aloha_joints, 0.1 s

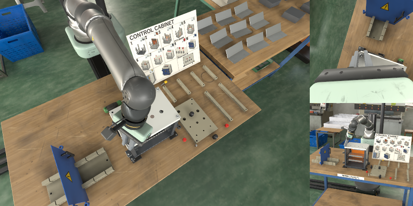R joints 1 63 -1 29 -20 79 68, 791 -86 239, 15 -34 -93, -92 -40 0, 16. Torso joints 592. Base. Camera 935 -81 750, -40 26 -88, 52 86 2
[0.011, 1.099, -0.009, 0.511, -0.348, 1.377, 1.190, 0.15, 0.592, 0.000, 0.000, 0.000]

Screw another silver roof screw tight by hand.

[0.018, 1.053, 0.004, 0.598, -0.351, 1.312, 1.133, 0.19, 0.593, 0.000, 0.000, 0.000]
